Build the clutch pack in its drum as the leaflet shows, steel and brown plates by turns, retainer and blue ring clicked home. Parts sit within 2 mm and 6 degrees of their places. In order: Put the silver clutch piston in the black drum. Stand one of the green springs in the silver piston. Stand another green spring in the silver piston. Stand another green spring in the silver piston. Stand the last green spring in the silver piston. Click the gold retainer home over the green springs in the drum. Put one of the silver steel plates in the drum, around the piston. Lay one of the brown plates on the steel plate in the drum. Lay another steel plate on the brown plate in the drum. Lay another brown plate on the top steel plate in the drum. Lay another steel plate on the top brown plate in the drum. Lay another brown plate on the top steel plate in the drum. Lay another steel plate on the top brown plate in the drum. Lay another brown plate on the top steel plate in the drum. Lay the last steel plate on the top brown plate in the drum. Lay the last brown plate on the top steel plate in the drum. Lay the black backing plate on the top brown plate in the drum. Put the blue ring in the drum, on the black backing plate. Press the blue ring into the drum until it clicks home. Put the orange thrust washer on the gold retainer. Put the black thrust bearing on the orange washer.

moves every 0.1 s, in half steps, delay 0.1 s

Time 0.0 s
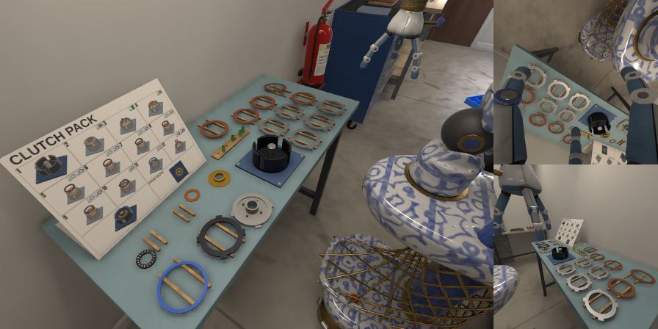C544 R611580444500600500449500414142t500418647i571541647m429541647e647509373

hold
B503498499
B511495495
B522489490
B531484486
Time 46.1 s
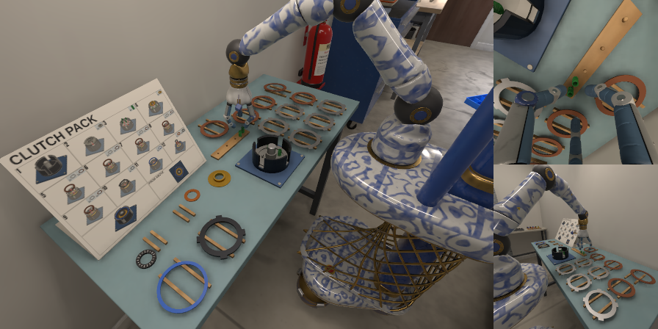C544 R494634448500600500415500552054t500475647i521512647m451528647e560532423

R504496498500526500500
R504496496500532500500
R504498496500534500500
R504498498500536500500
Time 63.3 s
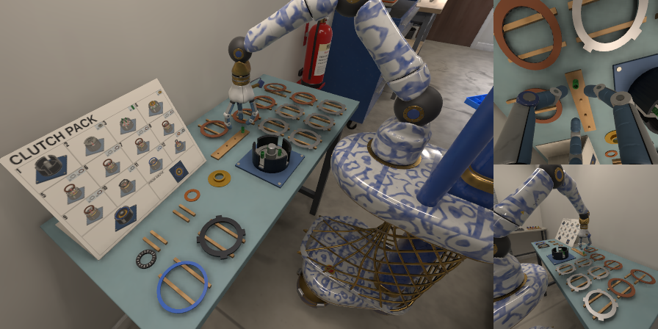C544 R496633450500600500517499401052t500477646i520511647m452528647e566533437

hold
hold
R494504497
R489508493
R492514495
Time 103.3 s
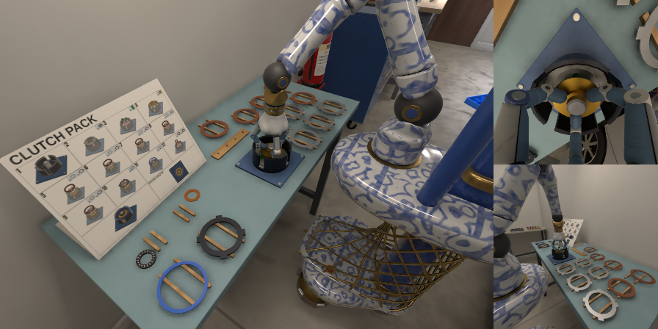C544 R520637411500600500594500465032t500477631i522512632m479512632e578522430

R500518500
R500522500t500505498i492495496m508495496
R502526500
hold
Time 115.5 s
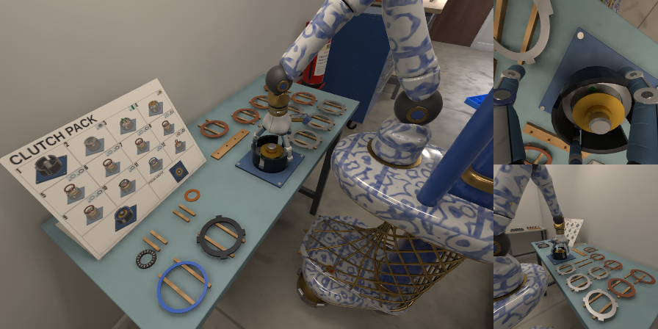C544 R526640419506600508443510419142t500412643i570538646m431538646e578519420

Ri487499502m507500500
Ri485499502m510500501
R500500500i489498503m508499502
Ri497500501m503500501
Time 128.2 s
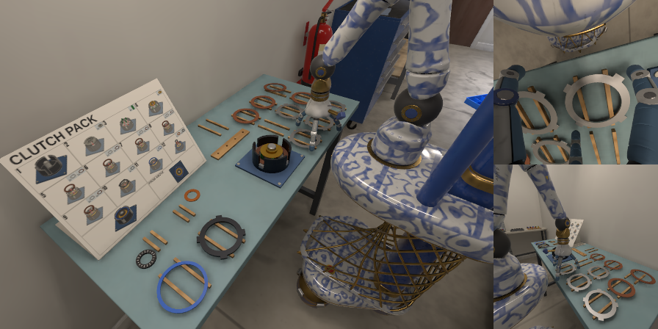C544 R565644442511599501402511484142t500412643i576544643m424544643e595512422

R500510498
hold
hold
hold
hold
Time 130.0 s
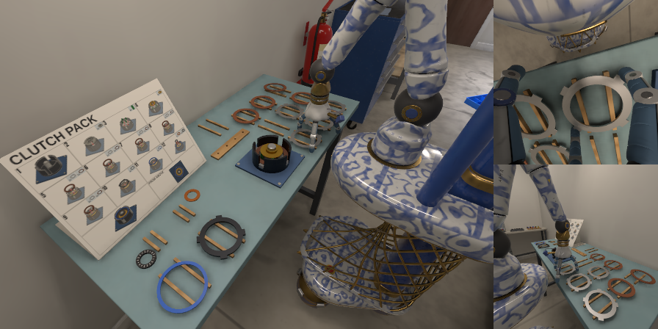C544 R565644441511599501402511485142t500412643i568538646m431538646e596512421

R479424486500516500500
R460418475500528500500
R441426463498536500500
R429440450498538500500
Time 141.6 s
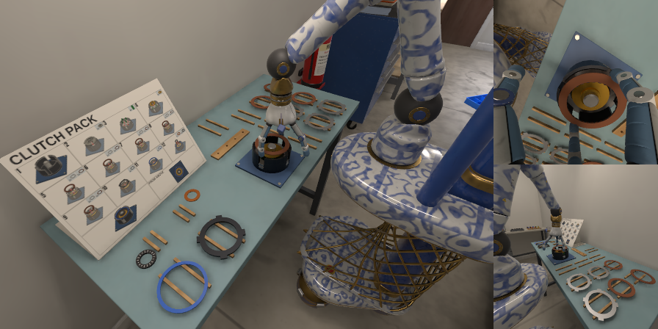C544 R527628407507600495419509558133t500412643i561531650m440531650e585515414

R500528500
R500536500
R500530500
R500520500
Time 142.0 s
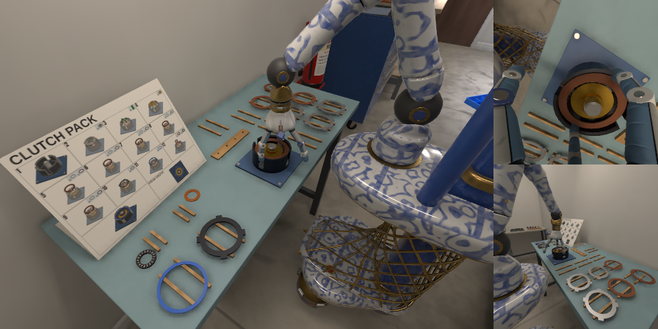C544 R527634407507600494419509558133t500412643i561530650m439531650e581516415

hold
hold
hold
R498502502i489498502m511497502
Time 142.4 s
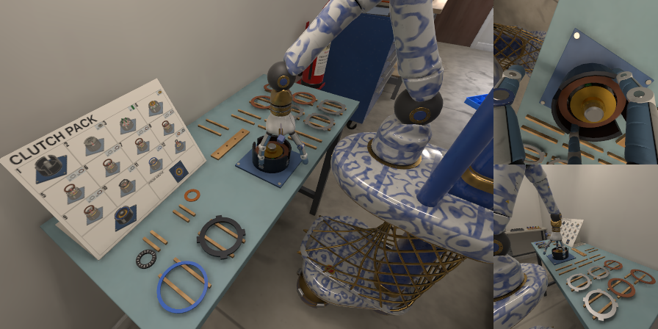C544 R527635406507600495419509558133t500412643i561530650m440530650e581517415

Ri496500501m504499501
Ri500501500m500501500
Rt500498500i501502500m499502500
R500494500t500497499i501502500m498502500
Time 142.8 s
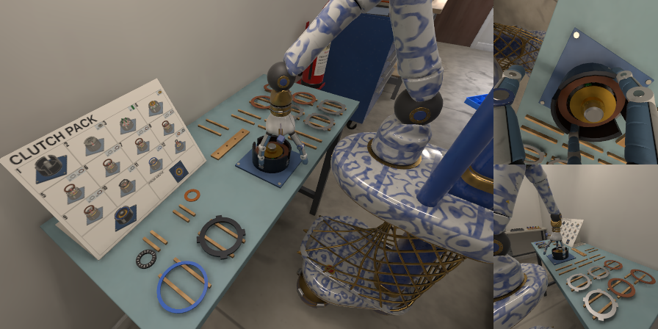C544 R527636407507600495419509558135t500412643i562529650m438530650e580517415

R500486500t500497499i502503500m498503500
R498464502t500496498i506506498m493506498
R500444504t500499499i511510495m489510495
R505434512502504500500t500502500i511511494m490510495
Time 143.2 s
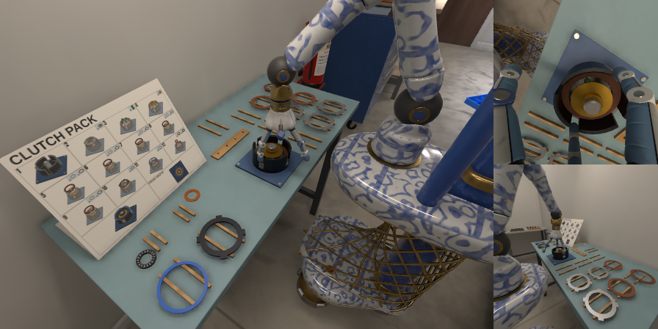C544 R527629407507600495419509558142t500408642i568535648m432536648e585515414

R510438527500508500500t500503501i509509495m493507496
R525456558500518498500t500503501i504505497m496504497
R540474585500526498500t500502501
R551490596500530498500
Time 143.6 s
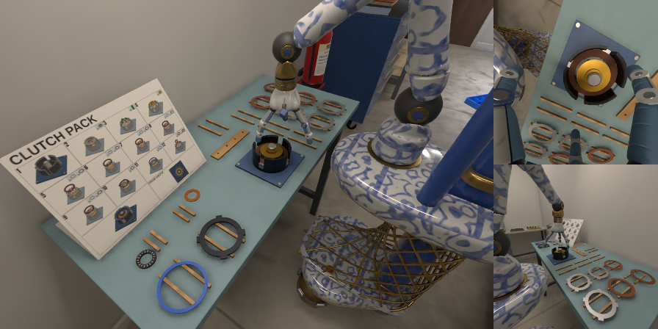C544 R532619418506600494426509567142t500411643i576544643m425543644e594511413

R559500595500530498500
R566508591500532498500m499501500
R572512586500532498500
R577516581500532498500
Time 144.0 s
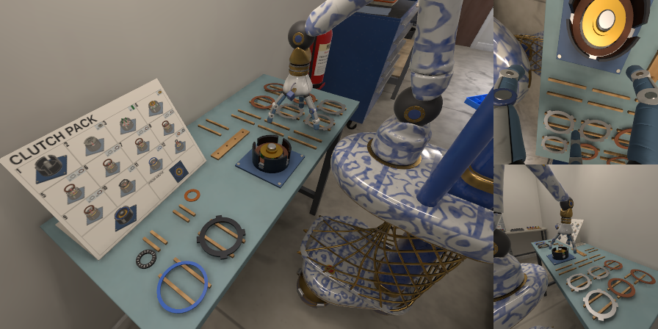C544 R545620437505599491444510582142t500412643i576544643m424544643e601510415

R583520575502532498500
R586526569502532498500
R590530562502530498500
R587538553500530498500
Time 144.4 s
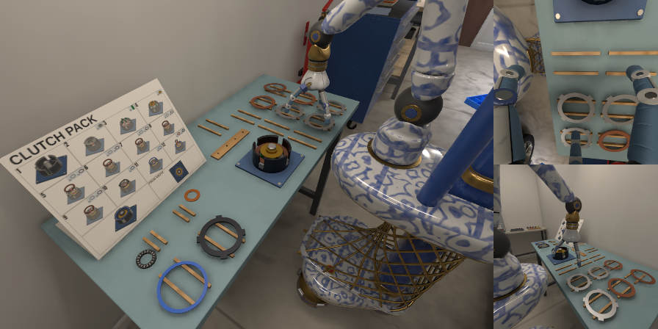C544 R563625452503599490465510593142t500412643i576544643m424544643e605509417

R582546541500530500500
R561550527502526498500
R537546515502518498500
R515528507
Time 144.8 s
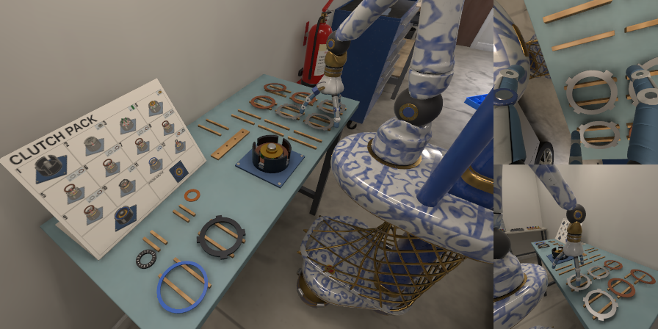C544 R576635458501599489482511598142t500412643i576544643m424544643e604511422

R504510502
hold
hold
R500500500500502500500
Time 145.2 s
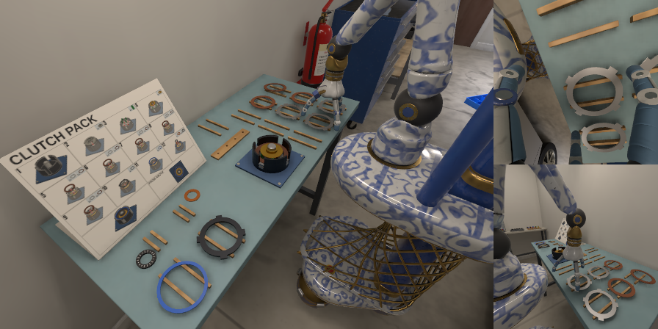C544 R577637458502599489483511598142t500412643i576544643m424544643e603511423

hold
hold
R495504494
R493508489
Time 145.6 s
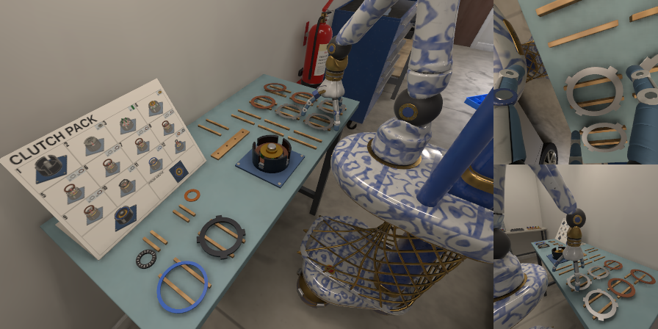C544 R576637458501599489484511598142t500412643i576544643m424544643e603511423

R495514490500502500500
R498520496
R500528500
R500532500
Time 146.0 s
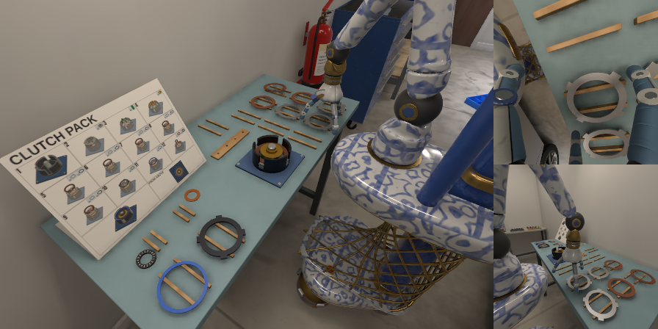C544 R576641457502599489485511598142t500412643i576544643m424544643e601512426

R500526500
R500518500
R500508500
hold
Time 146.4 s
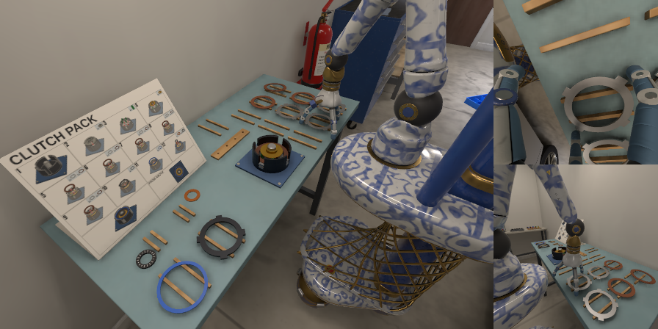C544 R576646457501599489485511598142t500412643i576544643m424544643e598514429

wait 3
Ri491494503m510494503
hold
Ri492495503
Ri495497502m505498501
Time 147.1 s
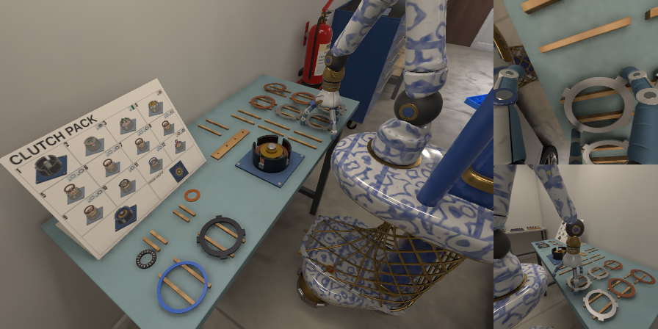C544 R576645457501599489485511598142t500412643i570539645m431539646e598514429

Ri491497503m508498502
Ri488497504m510497503
Ri485497504m513497503
Ri483497504m515497504
Ri481497504m517497504
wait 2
R496474498500498500500
R485448493500494500500
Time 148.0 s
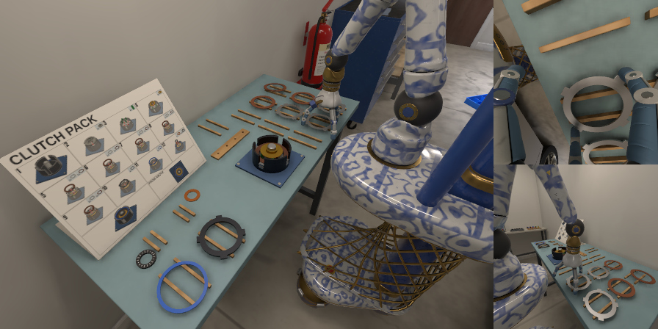C544 R576645457501599489485511598142t500412643i568538646m431538646e599513427

R458436480502484500500
R433438466500476500500
R418448453500470500500
R413458443500468500500
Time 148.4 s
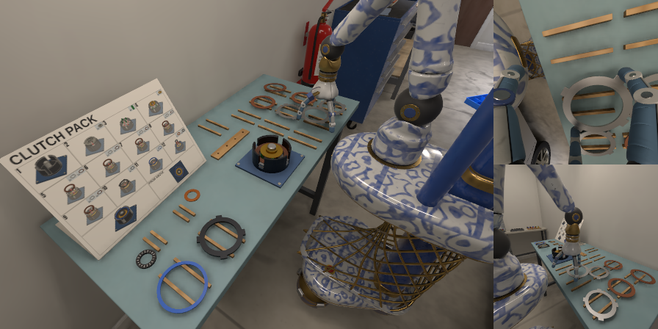C544 R565632452503600491472510595142t500412643i568538646m431538646e603510418

R412468434498468500500
R415474427498468500500
R423478422498468502500
R426482416498466502500
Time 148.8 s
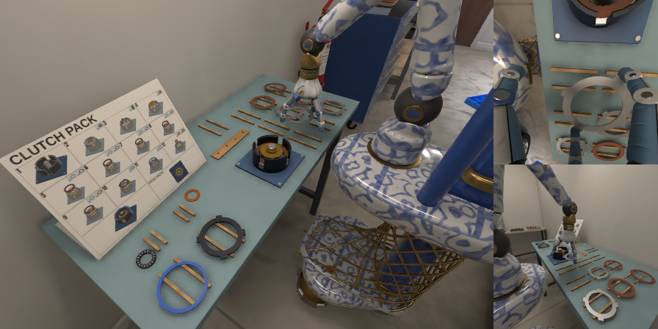C544 R548625438506600492450510586142t500412643i568538646m431538646e599510415

R432486410498466502500
R437490405498468502500
R447500404498468502500
R456510408498468502500
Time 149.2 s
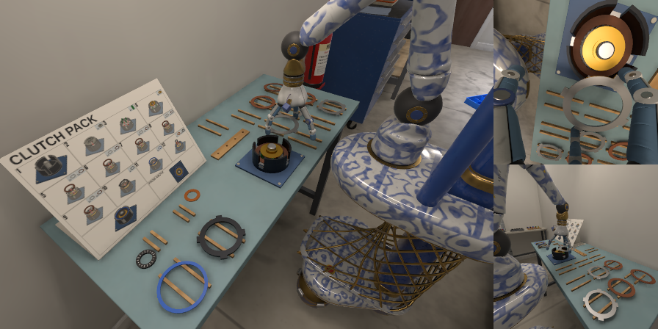C544 R534623418507600493431510571142t500412643i568538646m431538646e592512413

R470524428498474502500e464512503
R482532455498482502500
R492522481
hold
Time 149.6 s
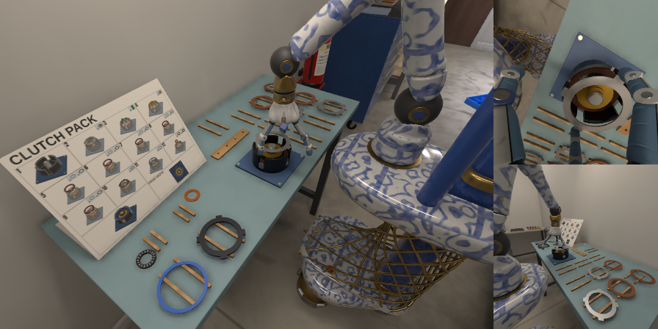C544 R528628405508600494419510558142t500412643i568538646m431538646e586514414

R502500500500500500500
hold
hold
hold
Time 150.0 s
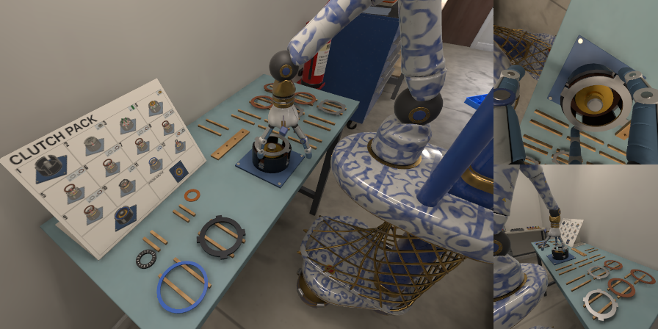C544 R528628405508600494419510558142t500412643i568538646m431538646e586514414

hold
R502500502500500502500
R502502504
R502506502
R500512500
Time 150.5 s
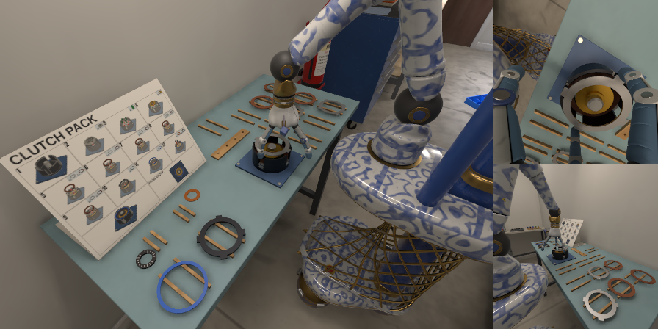C544 R529629405507600494419509558142t500412643i568538646m431538646e586514414

R500518500
R500524500
R500528500
R500530500
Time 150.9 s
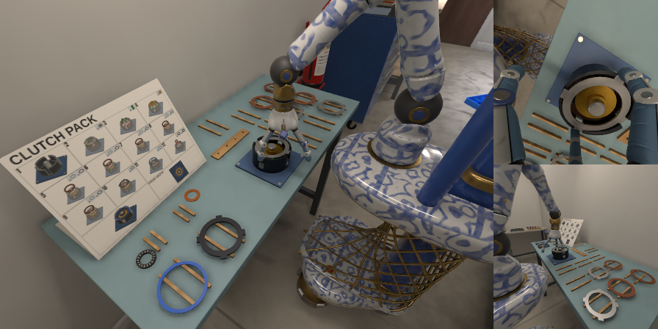C544 R528633405507600494419509558142t500412643i568538646m431538646e582516415

R500522502
R502512502
R502506500
Ri496500501m504501501
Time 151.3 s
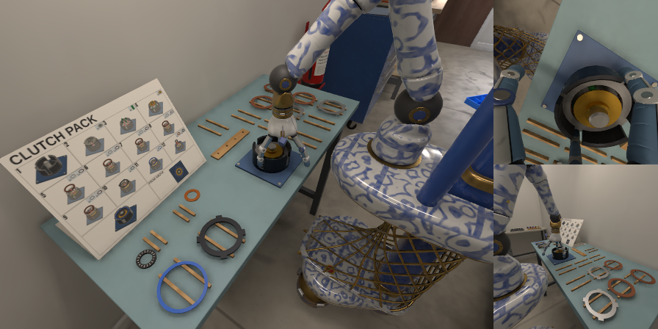C544 R528638405507600494419509558142t500412643i568538646m432538646e580517415

Ri495500501m506501502
Ri492500501m508501502
Ri493500501m507500502
Ri497500501m502500501
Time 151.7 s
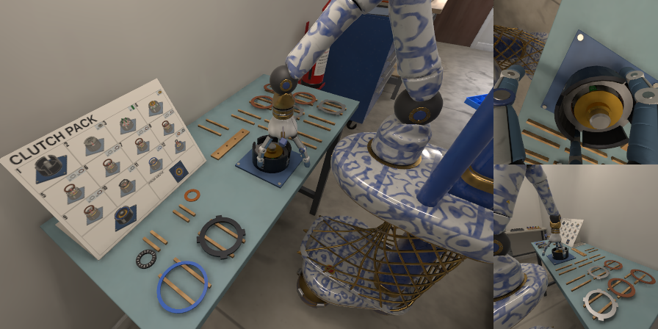C544 R529638405507600494419509558142t500412643i569539645m431539646e580517415

R500502500i500500501m499499500
R500500500t500498500i501500501m499500500
R500498500t500497499i501500501m498501500
R500492500t500497498i502501500
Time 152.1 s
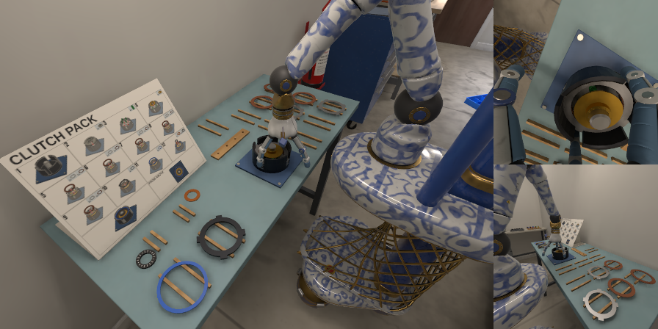C544 R529638405507600494419509558142t500410643i571540646m429539646e580517415

R500486500t500496497i505503498m495504498
R500468500t500499499i505504497m495504497
R500448502t500502501
R501442506t500504502m498502499
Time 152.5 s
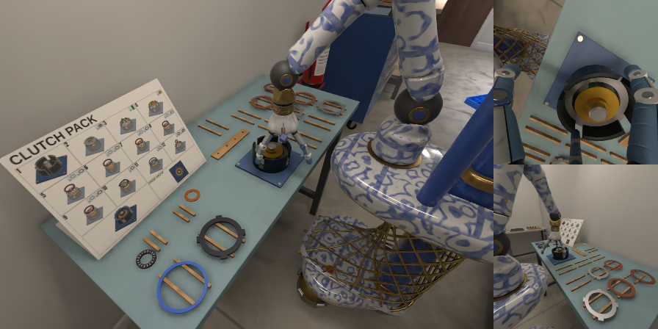C544 R529631406507600494419509558142t500408641i576543644m424543643e585515414

R499450514
R498470540t500502501
R498488570
R498498595t500501501
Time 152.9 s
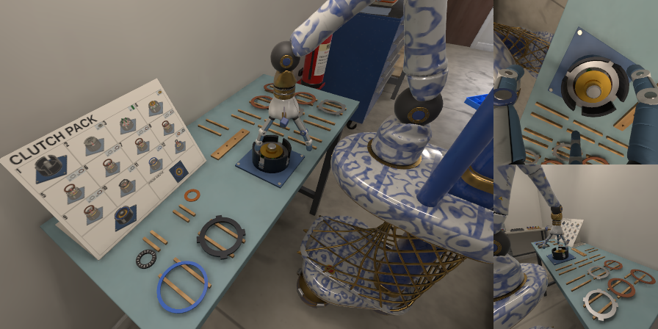C544 R528624414507600494419509558142t500411643i577544643m423544643e589513415

R499504604i499500500
R498506611502500498500
R498506613
R498508611
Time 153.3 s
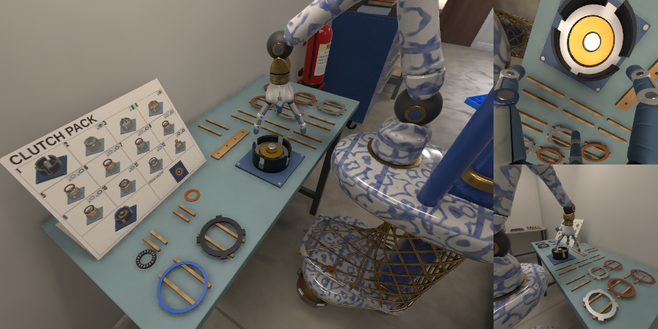C544 R528625436508599493419510558142t500412643i576544643m424544643e586516423

R500510610
R500512610
R500512608
R500512608502498500500
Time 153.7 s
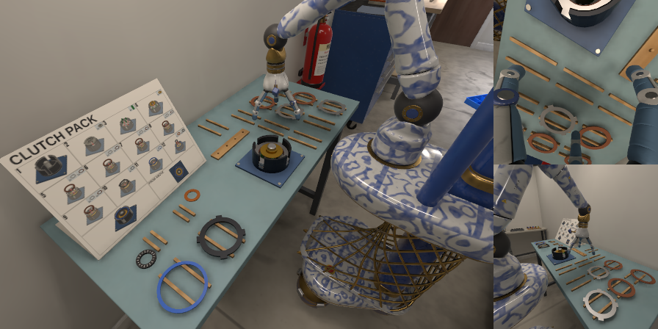C544 R527627460508599493419510558142t500412643i576544643m424544643e582520433

R500514608
R498516609
R498518609
R499520604
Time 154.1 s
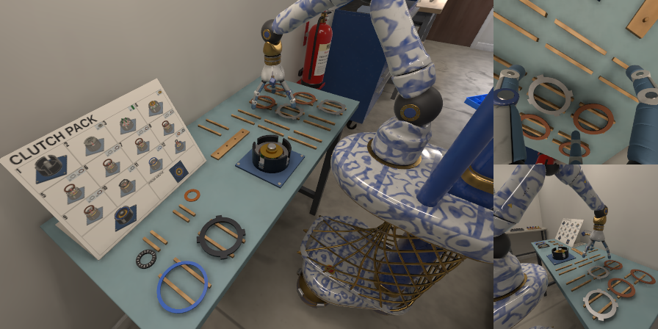C544 R527630483508599493419511557142t500412643i576544643m424544643e578529445

R498522597502500500500
R499526576
R499526554
R498516526
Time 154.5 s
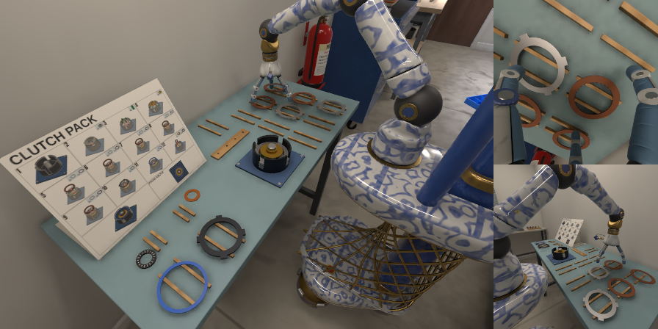C544 R527636500509599493419511557142t500412643i576544643m424544643e575538455

hold
hold
hold
hold
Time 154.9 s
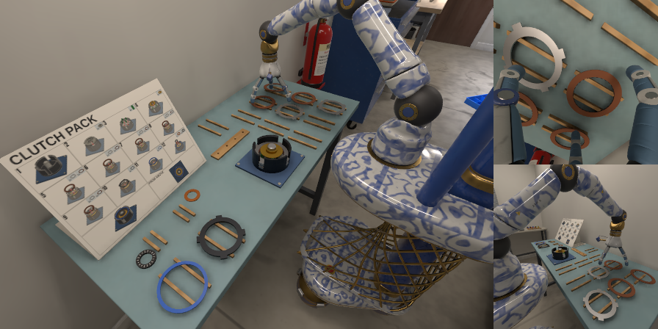C544 R527636501508599494419510558142t500412643i576544643m424544643e575539455

R498510500
R498520500
R498530502
R498534500
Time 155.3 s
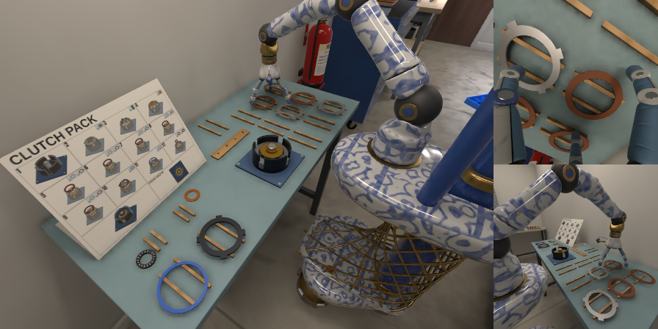C544 R526640501508599494419510558142t500412643i576544643m424544643e574541456

R498530500
R500520500
hold
hold
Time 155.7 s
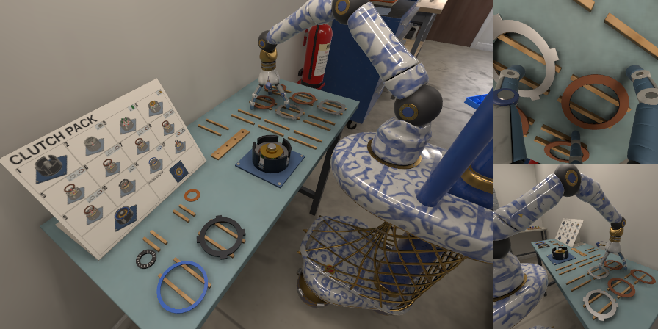C544 R526645501508599494419510558142t500412643i576544643m424544643e573543457

hold
hold
R500500500
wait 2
Ri491495503m506496502
Ri485491506m515492506
Ri485491506m515491506
Ri485491504m515491505
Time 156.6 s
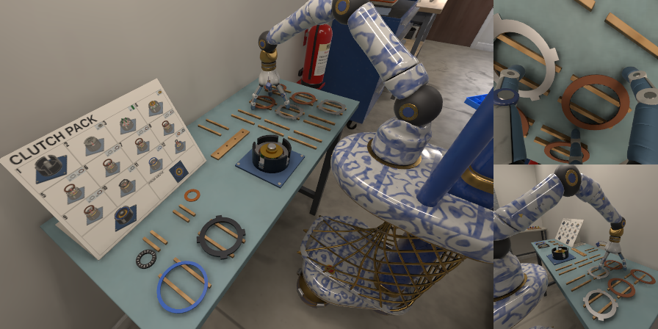C544 R526645501508599494419510558142t500412644i566538647m432539647e573543457

Ri485491503m515491504
Ri484492503m516492503
Ri483494502m516494503
Ri482497502
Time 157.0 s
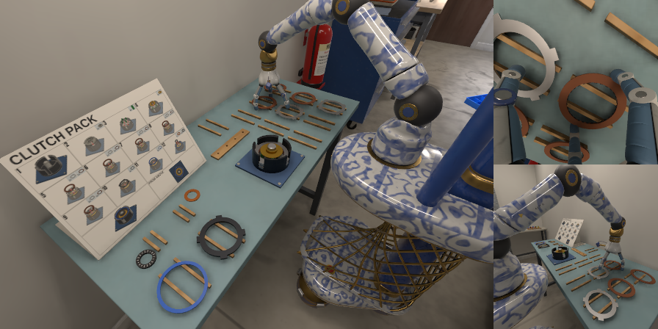C544 R526645501508599494419510558134t500412644i560530649m438532650e573543457

Ri483498502
hold
hold
R500474496
R501448486
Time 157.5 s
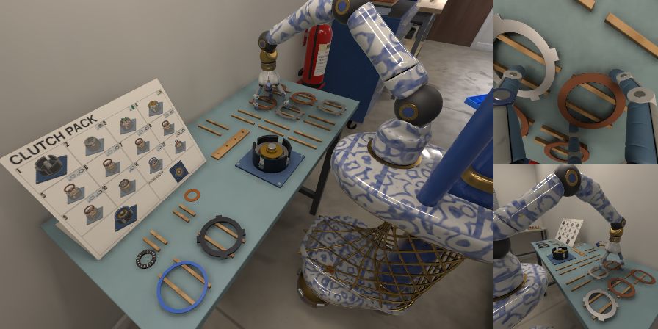C544 R526643501508599494419510558134t500412644i560530649m438531650e573542456

R500434458
R498436432
R498446412
R499458400
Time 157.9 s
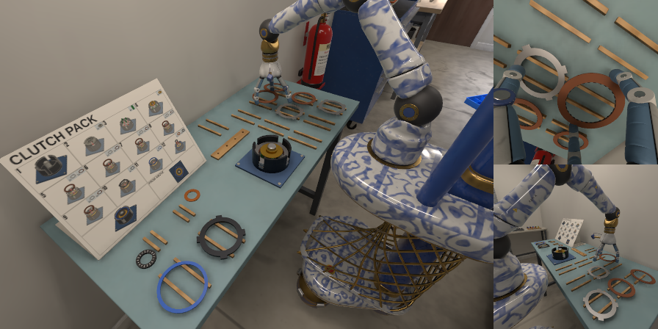C544 R526630488508600495419510558134t500412644i559530650m438531650e577531447

R501468394
R501476394
R498480392
R498484390
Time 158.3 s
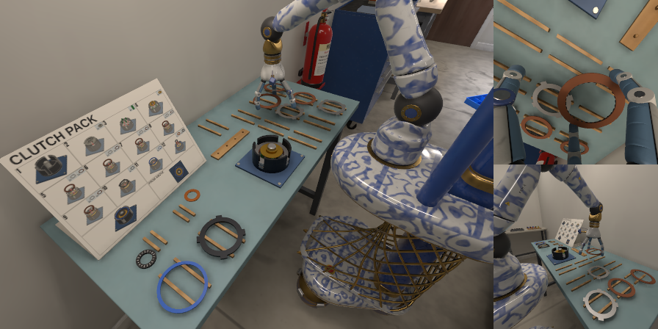C544 R526625466508600495419509558134t500412644i559530650m438531650e581521434

R500488390498500500500
R500490392
R500492390
R498496390
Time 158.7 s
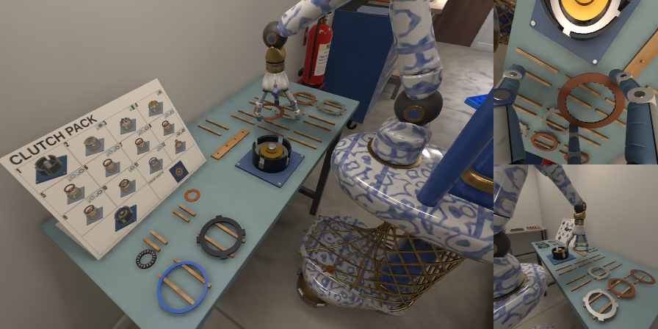C544 R526623442508600495419509558134t500412644i559530650m438531650e585516424

R498500390
R498502392
R499506394
R501512400
